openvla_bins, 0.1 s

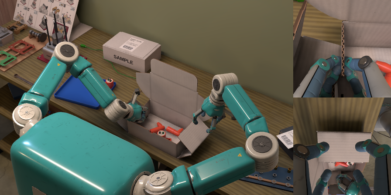R 221 91 1632, -20 65 74, -97 -1 -26, 60, tips 0 -37 123, 37 0 123, 0 37 123, -36 0 123. L -18 66 1863, 46 8 88, 82 -42 -39, 1, tips 0 8 122, 6 0 123, 0 -7 122, -8 0 122. Base. Camera 1296, -1 -76 -64

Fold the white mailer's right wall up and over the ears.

129 134 131 137 121 138 122 128 128 128 128 128 128 128 128 128 128 128 128 128 128 128 128 128 128 0 128 128 128 128 128 128 128 128 128 128 128 128 128 128 128
